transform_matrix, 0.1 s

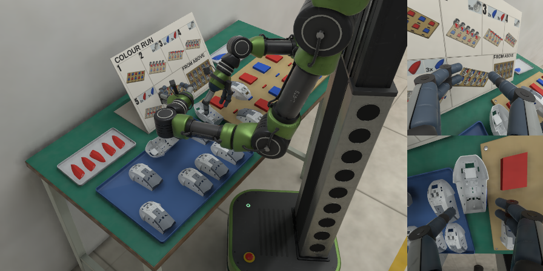R 318 -121 70, 12 6 -99, -66 -74 -12, 72, tips 0 -45 146, 12 44 147, -12 44 147. L 470 -146 127, 31 -92 -25, -92 -36 18, 47, tips 0 33 146, 12 -31 147, -12 -31 146. Base. Camera 292 1016 1050, 4 -71 -70, -100 -6 0
right matrix: 0.745 -0.657 0.118 0.318 -0.665 -0.744 0.058 -0.121 0.050 -0.122 -0.991 0.070; gripper: 0.072; thumb: 0.000 -0.045 0.146; index: 0.012 0.044 0.147; middle: -0.012 0.044 0.147
left matrix: 0.254 -0.916 0.311 0.470 -0.173 -0.359 -0.917 -0.146 0.952 0.180 -0.249 0.127; gripper: 0.047; thumb: 0.000 0.033 0.146; index: 0.012 -0.031 0.147; middle: -0.012 -0.031 0.146
base: 0.000 0.000 0.000

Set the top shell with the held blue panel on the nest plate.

right matrix: 0.745 -0.657 0.118 0.322 -0.664 -0.747 0.033 -0.118 0.067 -0.103 -0.992 0.043
left matrix: 0.254 -0.916 0.311 0.470 -0.173 -0.359 -0.917 -0.146 0.952 0.179 -0.249 0.127; thumb: 0.000 0.032 0.146; index: 0.012 -0.031 0.146; middle: -0.012 -0.032 0.146
